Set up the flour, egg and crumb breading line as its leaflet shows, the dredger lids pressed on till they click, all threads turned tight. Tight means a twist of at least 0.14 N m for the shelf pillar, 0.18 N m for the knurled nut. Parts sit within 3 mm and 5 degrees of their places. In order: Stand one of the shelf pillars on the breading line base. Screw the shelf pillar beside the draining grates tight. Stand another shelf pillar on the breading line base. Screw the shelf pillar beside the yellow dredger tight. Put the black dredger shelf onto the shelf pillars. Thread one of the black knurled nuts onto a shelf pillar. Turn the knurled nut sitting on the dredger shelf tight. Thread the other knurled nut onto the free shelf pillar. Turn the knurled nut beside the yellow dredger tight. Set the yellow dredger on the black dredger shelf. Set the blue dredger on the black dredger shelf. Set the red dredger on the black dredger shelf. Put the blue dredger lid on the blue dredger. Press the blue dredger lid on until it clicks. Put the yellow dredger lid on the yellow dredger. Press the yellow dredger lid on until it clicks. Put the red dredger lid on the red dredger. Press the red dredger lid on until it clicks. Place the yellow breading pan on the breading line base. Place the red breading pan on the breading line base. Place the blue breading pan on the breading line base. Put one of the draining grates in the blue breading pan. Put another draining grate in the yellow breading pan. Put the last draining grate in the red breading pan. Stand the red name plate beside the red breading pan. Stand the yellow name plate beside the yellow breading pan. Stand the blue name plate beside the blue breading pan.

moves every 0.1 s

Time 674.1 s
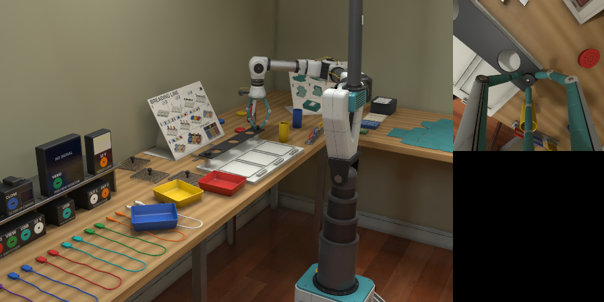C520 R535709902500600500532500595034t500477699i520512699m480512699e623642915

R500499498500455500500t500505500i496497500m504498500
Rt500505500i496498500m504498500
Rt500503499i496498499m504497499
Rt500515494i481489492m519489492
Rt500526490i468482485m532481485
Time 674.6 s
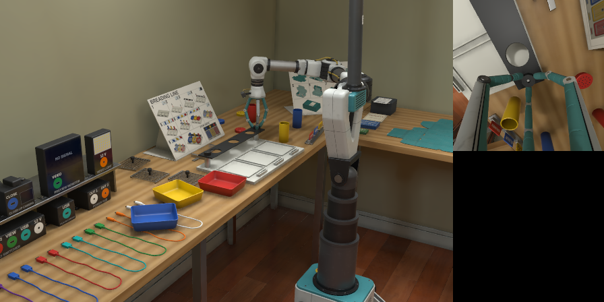C520 R535709901500600500493500600026t500480699i516509699m483510699e623643915

Rt500527489i467481484m533480484
Rt500529488i464480482m536477482
R501498499500503500500m536477481
R501498499500510500500t500529488i463479480m537476480
R501498499500518500500i462479480m537475480
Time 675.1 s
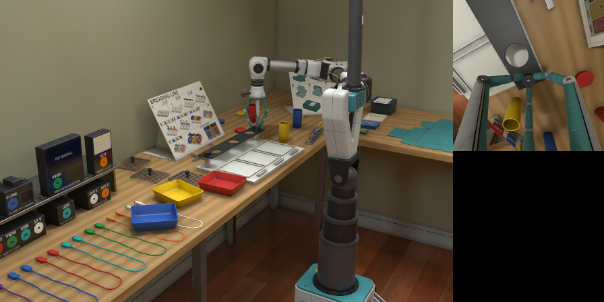C520 R535709901500600499499501600024t500482698i516509698m484511699e623643915

R501498499500522500500
R501499499500524500500t500524492i469483486m530478485
R501499499500524500500t500520494i473486489m525481488
R500499499501525500500t500523492i470484486m529479485
R500499499501524500500t500525491i468483485m532478484
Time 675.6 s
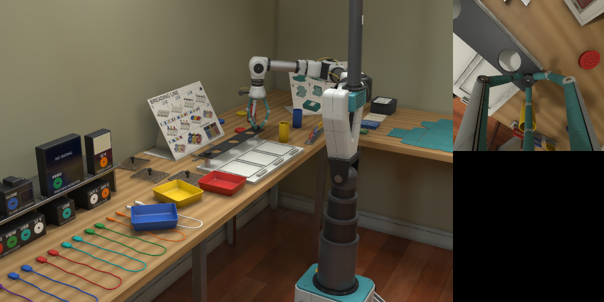C520 R535709902500600500533500594025t500481698i515509698m483510699e623643915

R500499499500524500500t500527490i466482484m534477483
R501498499500524500500
R501498499500524500500e500498500
R501498498500524500500
R500499498500524500500
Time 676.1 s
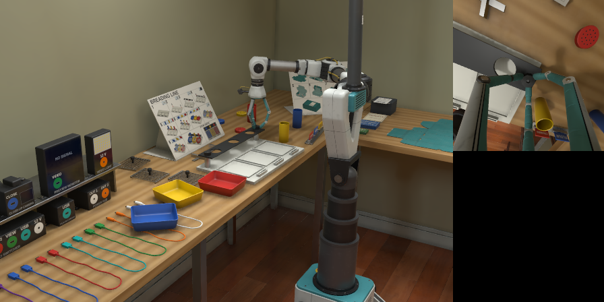C520 R535709902500600499564500577024t500481698i515509698m483510699e623643915

R501499498500525500500
R500499499500525500500
R500499498500524500500
R500499499500524500500
R500498498501524499500
